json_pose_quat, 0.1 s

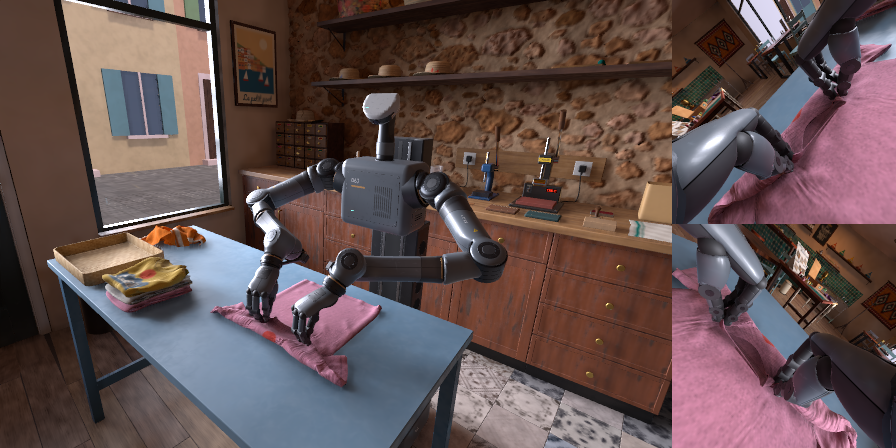R 586 -43 25, 12 5 -99, 93 34 13, 0, tips 16 38 124, 24 51 125, 6 51 125, -13 47 121. L 581 99 24, 12 -4 -99, -93 36 -13, 0, tips 15 -39 125, 24 -50 125, 6 -50 126, -13 -48 121. Base. Camera 1138 623 562, -76 -58 -30, -61 79 2
{"right": {"position": [0.586, -0.043, 0.025], "rotation": [0.037, 0.571, 0.818, 0.055], "gripper": 0.000, "thumb": [0.016, 0.038, 0.124], "index": [0.024, 0.051, 0.125], "middle": [0.006, 0.051, 0.125], "ring": [-0.013, 0.047, 0.121]}, "left": {"position": [0.581, 0.099, 0.024], "rotation": [0.038, -0.565, 0.823, -0.052], "gripper": 0.000, "thumb": [0.015, -0.039, 0.125], "index": [0.024, -0.050, 0.125], "middle": [0.006, -0.050, 0.126], "ring": [-0.013, -0.048, 0.121]}, "base": [0.000, 0.000, 0.000]}

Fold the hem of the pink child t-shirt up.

{"right": {"position": [0.590, -0.044, 0.041], "rotation": [0.035, 0.575, 0.817, 0.043], "thumb": [0.022, 0.074, 0.105], "index": [0.022, 0.028, 0.114], "middle": [0.006, 0.040, 0.119]}, "left": {"position": [0.585, 0.099, 0.039], "rotation": [0.035, -0.565, 0.824, -0.040], "thumb": [0.022, -0.078, 0.104], "index": [0.022, -0.029, 0.114], "middle": [0.006, -0.037, 0.119], "ring": [-0.012, -0.048, 0.121]}}
